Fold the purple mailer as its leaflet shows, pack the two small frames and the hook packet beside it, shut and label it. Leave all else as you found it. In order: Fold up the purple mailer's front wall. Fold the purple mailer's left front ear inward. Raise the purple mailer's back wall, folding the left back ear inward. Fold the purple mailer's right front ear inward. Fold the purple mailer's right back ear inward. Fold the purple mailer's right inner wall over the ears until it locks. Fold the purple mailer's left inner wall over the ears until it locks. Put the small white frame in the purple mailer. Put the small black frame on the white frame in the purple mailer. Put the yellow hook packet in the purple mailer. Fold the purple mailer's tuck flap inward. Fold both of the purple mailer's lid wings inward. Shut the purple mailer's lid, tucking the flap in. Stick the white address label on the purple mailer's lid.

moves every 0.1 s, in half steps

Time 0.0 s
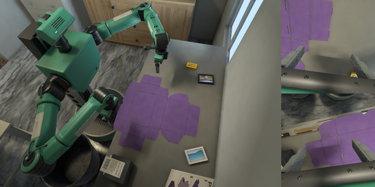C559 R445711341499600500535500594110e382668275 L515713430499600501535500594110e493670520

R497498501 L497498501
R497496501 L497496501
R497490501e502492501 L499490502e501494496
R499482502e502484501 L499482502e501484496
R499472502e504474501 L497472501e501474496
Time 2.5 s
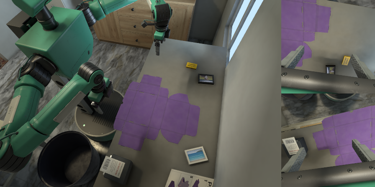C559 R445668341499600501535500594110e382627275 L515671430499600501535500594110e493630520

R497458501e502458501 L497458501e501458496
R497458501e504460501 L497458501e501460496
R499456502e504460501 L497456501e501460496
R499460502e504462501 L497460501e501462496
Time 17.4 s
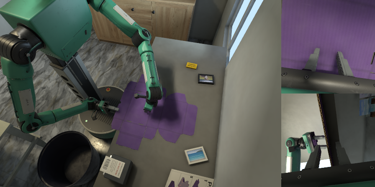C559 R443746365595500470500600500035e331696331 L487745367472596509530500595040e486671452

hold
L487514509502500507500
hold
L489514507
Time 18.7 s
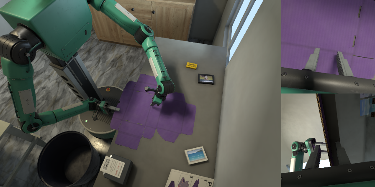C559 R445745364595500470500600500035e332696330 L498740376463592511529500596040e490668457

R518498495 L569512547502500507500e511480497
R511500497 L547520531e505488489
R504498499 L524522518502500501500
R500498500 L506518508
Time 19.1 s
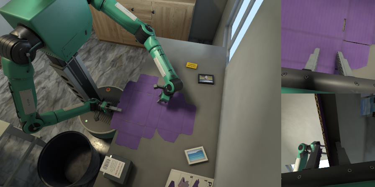C559 R448745363596500471500600500035e334696330 L509745383460591512529500596040e492666457

L501508504
L499506504500500500500
hold
R501500503500500500465
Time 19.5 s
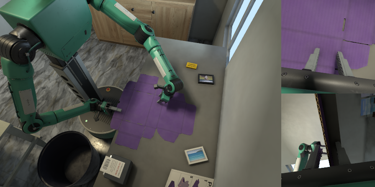C559 R448745363596500471500600500035e334696330 L509745383459590512529500596040e491666456

hold
R499498502
hold
hold
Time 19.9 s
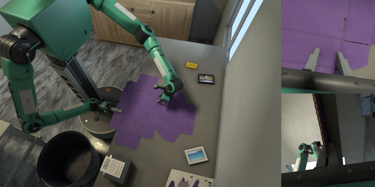C559 R448745363596500471499600500003e334696330 L509745383459590512529500596040e491666456

R499496502501500504500
R500492500503500511500
R500486500506500521500
R502480501508502530500
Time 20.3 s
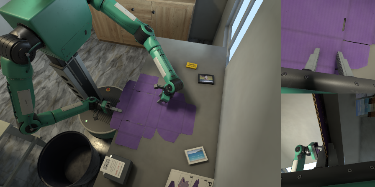C559 R448744363595512471489599503003e332695328 L509745383459590512529500596040e491666456

R502472501510502536500 L499506504
R504466499512502537500e495482475
R507462498512502537500e510482468
R509458497511502539500
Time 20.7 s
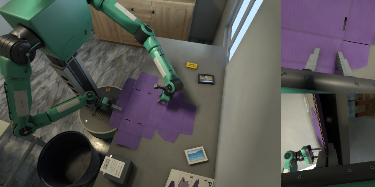C559 R449737363588539474463592511003e330690323 L509745383459590512529500596040e491666456

R513454498511502539500
R518450497511502539500
R522448496511502539500
R527446494513502540500
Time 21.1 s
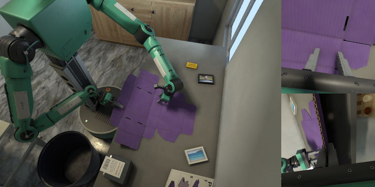C559 R452726362574564478439577518003e339688316 L509744383459591512529500596040e491666456

R534446492513502540500
R541444490510502541500
R547444489511502539500
R552446487511502539500
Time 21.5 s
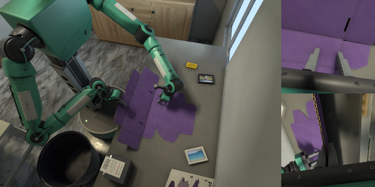C559 R459716360556581483422558523003e358686311 L510744383459591512529500596040e491666456

R559450485510502541500
R568452483512502541500
R575456481511502539500
R579462481511502539500
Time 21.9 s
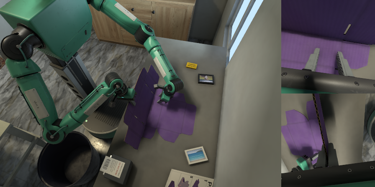C559 R474706355527596492408528527003e382683312 L510745383459590512529500596040e491666456

R575470481510502535500
R563478486508502528500e591458509
R528490496507502519500e552464495
R490500505505502512500e517474486 L497506503
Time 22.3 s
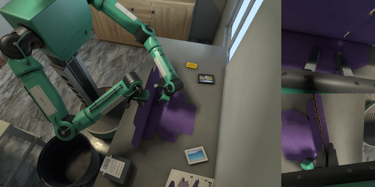C559 R483703352508600497404509528003e400675314 L510744383459590512529500596040e491666456

R451514516503502509500e484478470 L499498504
R427526526503502509500e471472458 L501484503
R420542530503500511500e463488470 L507452504499502496500
R427552534503500511500 L512424508497504495492
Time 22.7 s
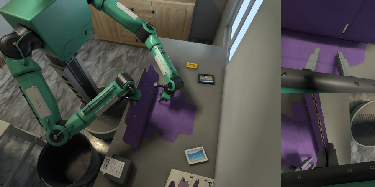C559 R469708357503600499404503529003e394671306 L511738384461591512530500595040e493665458

R450560547501500509500 L515412528496506492500
R475560561 L514418550495510490484
R498560575 L511436579493512487500
R513558581 L508456597492514485491e527486617
